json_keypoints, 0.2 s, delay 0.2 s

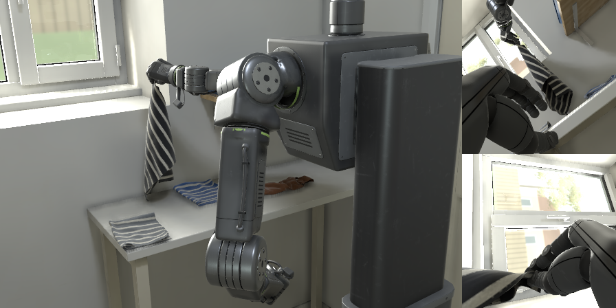R 758 102 1209, 91 -19 -37, 38 73 57, 0, tips 10 36 104, 17 40 105, 1 40 107, -10 38 102, -23 40 92. L 338 91 817, 86 -9 -50, -49 5 -87, 26, tips 12 -20 104, 17 -58 105, 3 -58 105, -11 -59 102, -23 -60 92. Base. Camera -655 707 1420, 82 -50 -29, -53 -85 -3
{"right": {"points": [649.2, 124.9, 1253.9, 754.4, 95.1, 1203.4, 762.1, 109.7, 1214.8], "thumb": [9.8, 36.1, 104.3], "index": [17.3, 39.7, 104.7], "middle": [1.5, 40.5, 106.7], "ring": [-10.0, 38.1, 102.4], "little": [-22.7, 39.6, 91.8]}, "left": {"points": [234.3, 101.9, 876.1, 326.8, 91.9, 797.0, 349.2, 89.6, 836.5], "thumb": [12.1, -20.3, 104.3], "index": [17.4, -58.4, 105.2], "middle": [3.2, -58.4, 105.4], "ring": [-11.0, -59.2, 101.9], "little": [-23.3, -60.1, 91.8]}, "base": [0.0, 0.0, 0.000]}

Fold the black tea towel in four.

{"right": {"points": [628.8, 130.8, 1213.0, 733.2, 97.1, 1163.5, 741.2, 112.1, 1174.1], "thumb": [15.4, 58.5, 93.9], "index": [15.5, 26.7, 98.9], "middle": [3.8, 31.6, 101.9], "ring": [-10.0, 38.2, 102.5], "little": [-22.7, 40.3, 91.8]}, "left": {"points": [234.3, 102.1, 876.1, 326.7, 92.1, 796.8, 349.2, 89.8, 836.5], "thumb": [12.2, -20.2, 104.4], "index": [17.4, -58.5, 105.2], "middle": [3.3, -58.5, 105.4], "ring": [-10.9, -59.2, 101.9], "little": [-23.2, -59.4, 91.8]}, "base": [-0.2, 0.0, 0.000]}
